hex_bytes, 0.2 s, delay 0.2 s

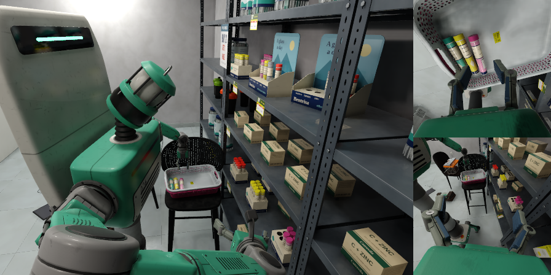R 101 509 531, -4 35 94, 97 25 -5, 116. L -148 872 1475, 2 100 -6, 99 -2 11, 47. Base. Camera 1742, 1 40 92, 100 -1 0

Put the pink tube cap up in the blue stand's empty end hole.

8008008008008008000008197F88B78117A97E9994800800800
